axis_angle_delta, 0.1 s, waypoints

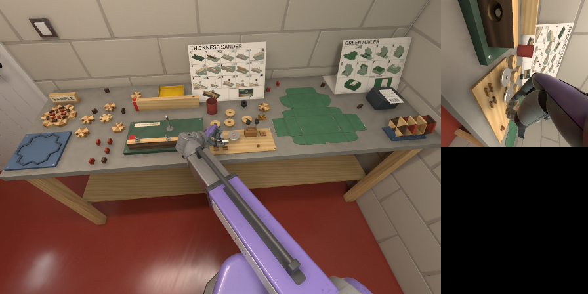R 580 384 67, 31 -70 -64, 91 42 -1, 0, tips 16 35 122, 17 61 122, 7 32 70, -8 28 65, -17 31 56. Base. Camera 26 198 794, 57 20 -80, 33 -94 0

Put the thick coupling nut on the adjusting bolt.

position: 0.0 0.0 -1.0; thumb: 0.1 1.7 -0.6; index: 0.2 -1.7 -0.5; middle: 0.0 0.0 0.0; ring: 0.0 0.0 -0.2; little: 0.0 0.0 0.1
base: 0.0 -0.1 0.0
